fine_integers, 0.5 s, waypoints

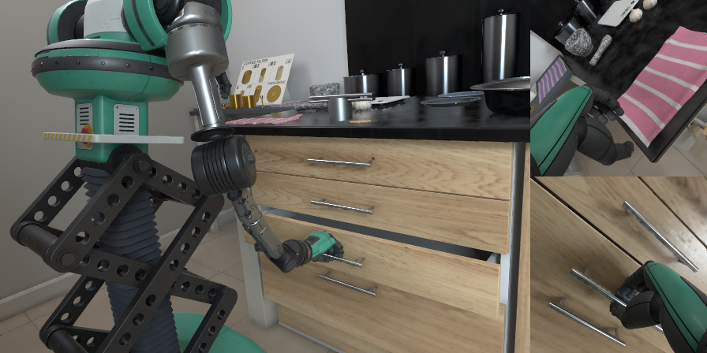R 419 -224 460, 60 1 -80, 80 1 60, 0, tips 15 42 123, 18 53 125, 5 49 125, -13 54 121, -28 58 110. L 514 274 921, -1 -1 -100, -94 34 0, 42, tips 15 -18 124, 21 -75 126, 4 -75 125, -13 -77 121, -28 -78 109. Base. Camera -386 -826 955, 68 69 -24, 69 -72 -11
41913,-22380,46039,18388,18600,6231,0,1544,4204,12290,1830,5274,12456,494,4881,12455,-1257,5384,12124,-2788,5782,10987,51388,27447,92078,17949,-25633,54,4240,1489,-1793,12449,2111,-7525,12571,366,-7541,12517,-1300,-7663,12132,-2762,-7826,10893,0,0,0

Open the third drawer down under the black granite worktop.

29889,-22594,46406,18479,18481,6382,0,1949,6969,10813,1956,3795,11749,484,4210,12053,-1157,5087,12025,-2701,5368,10881,51375,27444,92078,17952,-25635,56,4266,1500,-1791,12450,2107,-7499,12568,370,-7518,12513,-1296,-7589,12128,-2758,-7758,10888,0,0,0
